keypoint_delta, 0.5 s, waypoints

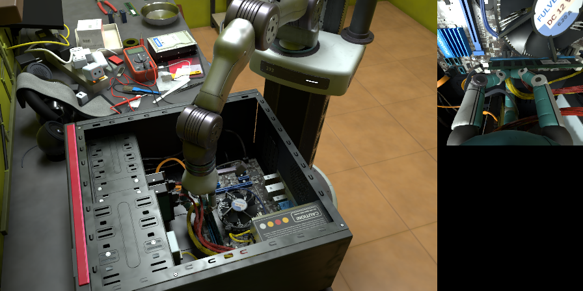R -31 702 532, -1 100 -2, -24 -2 -97, 5, tips 0 -7 121, 7 4 122, -12 7 124. Camera 745, 1 70 72, 100 -1 0

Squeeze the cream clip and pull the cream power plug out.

R495500497512498527496500482t500486503i513507502m494504499
